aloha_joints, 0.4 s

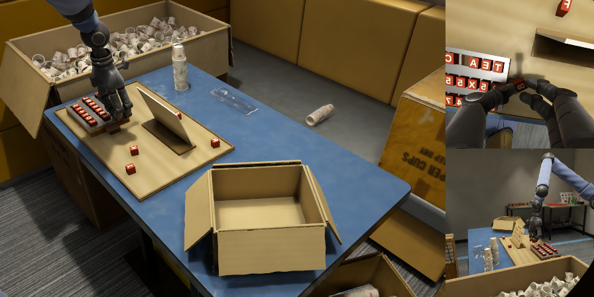R joints -8 132 -16 123 -46 18 -109, 515 -621 830, 3 -4 -100, -53 -84 1, 10, tips 0 -18 176, 15 20 179, -15 10 175. Torso joints 484. Base. Camera -432 -1117 1492, 77 13 -62, 16 -99 0
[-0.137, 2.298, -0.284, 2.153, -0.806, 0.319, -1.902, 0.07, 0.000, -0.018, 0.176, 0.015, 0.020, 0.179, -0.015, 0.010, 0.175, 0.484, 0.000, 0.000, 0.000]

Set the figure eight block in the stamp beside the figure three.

[-0.224, 2.285, -0.097, 2.147, -0.889, 0.381, -1.230, 0.00, 0.000, -0.010, 0.173, 0.015, 0.008, 0.175, -0.015, 0.010, 0.176, 0.484, 0.000, 0.000, 0.000]
